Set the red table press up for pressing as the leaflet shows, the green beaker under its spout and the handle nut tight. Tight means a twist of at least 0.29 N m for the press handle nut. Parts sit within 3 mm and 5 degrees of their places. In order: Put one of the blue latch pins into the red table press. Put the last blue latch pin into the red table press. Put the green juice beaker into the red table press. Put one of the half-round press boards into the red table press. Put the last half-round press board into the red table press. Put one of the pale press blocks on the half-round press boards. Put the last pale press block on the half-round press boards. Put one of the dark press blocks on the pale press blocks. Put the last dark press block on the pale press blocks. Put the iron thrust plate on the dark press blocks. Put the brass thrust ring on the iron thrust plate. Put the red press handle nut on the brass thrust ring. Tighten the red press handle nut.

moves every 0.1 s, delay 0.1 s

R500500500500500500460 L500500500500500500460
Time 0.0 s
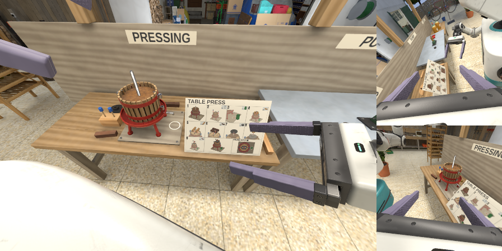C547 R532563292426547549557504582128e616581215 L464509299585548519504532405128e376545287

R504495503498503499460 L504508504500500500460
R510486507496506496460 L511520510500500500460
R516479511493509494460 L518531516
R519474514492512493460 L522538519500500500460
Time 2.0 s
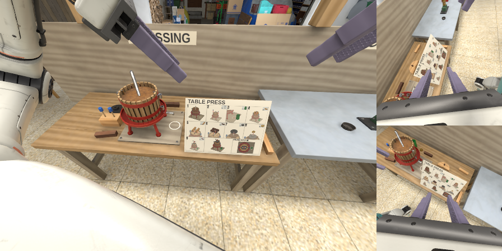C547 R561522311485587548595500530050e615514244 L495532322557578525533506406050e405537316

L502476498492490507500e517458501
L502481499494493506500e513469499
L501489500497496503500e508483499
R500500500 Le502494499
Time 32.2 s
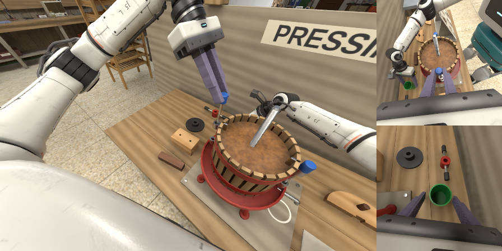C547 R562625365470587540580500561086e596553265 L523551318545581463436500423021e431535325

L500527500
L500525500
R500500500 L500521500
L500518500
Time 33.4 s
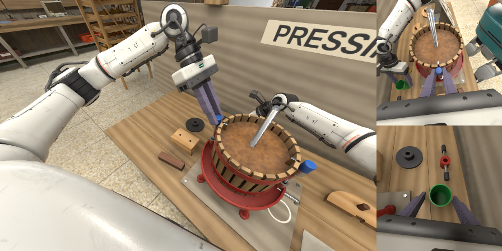C547 R562625365470587540580500560086e596554265 L523569318545581462436500423021e426545324

Re500489503 Le498497500
Re500484504
Re499483504
R500500500e498483503
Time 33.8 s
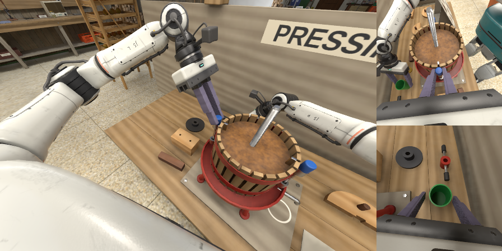C547 R562625365470587540580500560086e596549266 L523569318545581462436500423021e426544324

Re496484505
Re494483506
Re494484505
Re494485504
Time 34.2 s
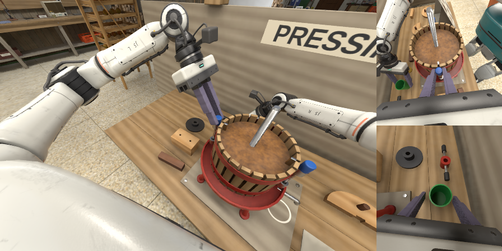C547 R562625365470587540580500560086e594542268 L523570318545581462436500423021e426544324

Re493486505
Re491486505 Le499498500
hold
hold
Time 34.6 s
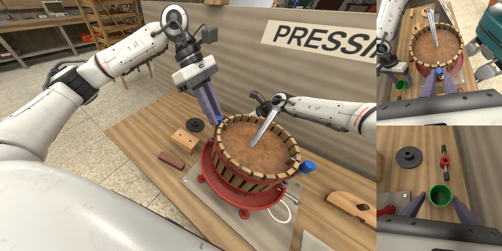C547 R562625365470587540580500560086e591536270 L523569318545581462436500423021e426544324

hold
R500500500500500500464 L500501500500500500533
hold
hold
hold
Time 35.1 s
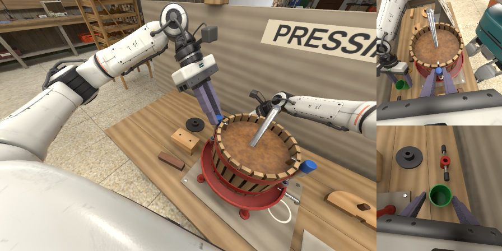C547 R562625365470587540580500560072e590535270 L523569318545581462436500423021e426544324

hold
hold
R500499500 L499498501
R503490497500500500504 L495490505
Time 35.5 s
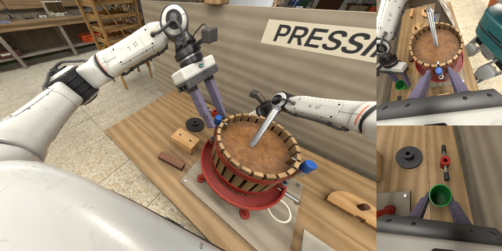C547 R562625365470587540580500560057e590535270 L523570318545581462436500423054e426544324

R506479493e515486490 L488481509
R516477482500499500500e528485481 L479485510501498501500
R526483469499497500500 L471498510502495503500
R530487462499496501500 L465514506503494504500
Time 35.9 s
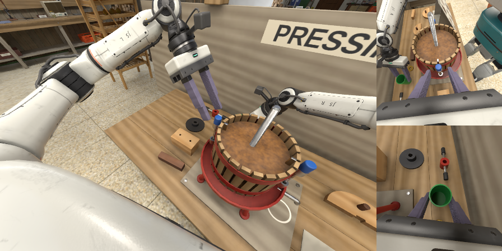C547 R566618361470587540579499561057e597530266 L517564321545582463437500422054e423541323

R530489460500495501500 L461527502503495504500
R528490458500494500500 L461535500502496504500
R526491456499493500500 L462539499502497504500
R525494454499492500500e529502459 L464540498502497504500
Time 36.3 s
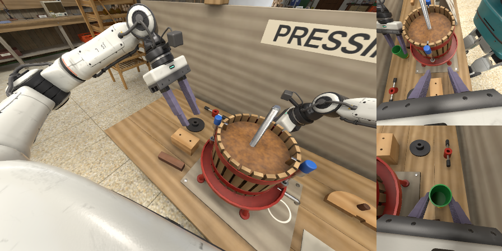C547 R579613344467586538575499566057e613524250 L501574323543585470444500417054e407544317

R523496453499490500500 L466541498502498504500
R520498451499489500500 L467542498502498504500
R517499451499488500500 L467542498502497504500
R513502449499487500500 L468542499502496503500
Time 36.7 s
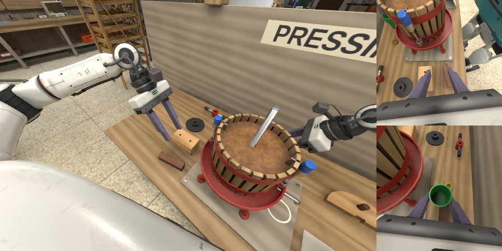C547 R589611323462587533565499576057e624525231 L486593322539588475447500415054e393548307

R509504448499486501500 L470542500502496503500
R506506447499485501500 L475536501502497503500
R504508447499485500500 L481526501501497503500
R500509447499486500500 L489515500
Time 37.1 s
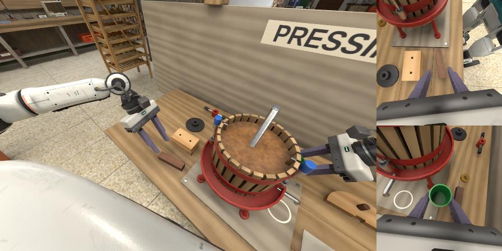C547 R593612300456586525548500588057e630528213 L473610322537591480452500412054e383548297

R497509447499487500500
R495510449499489500500
R493510454500491500500
R494512467e498513475
